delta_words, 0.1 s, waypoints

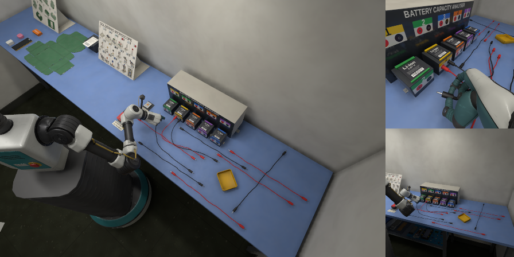R -255 1152 729, 9 88 47, 94 8 -33, 1, tips 18 35 106, 19 57 108, 6 45 63, -10 43 56, -22 42 51. Base. Camera 1207, -2 87 49, 100 3 0

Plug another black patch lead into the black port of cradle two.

R right 22 down 22 away 10 tipnear 1 cw 13 tipleft 5 close 1t502514492i502486491m500499501r500501500l501499501 B500500500
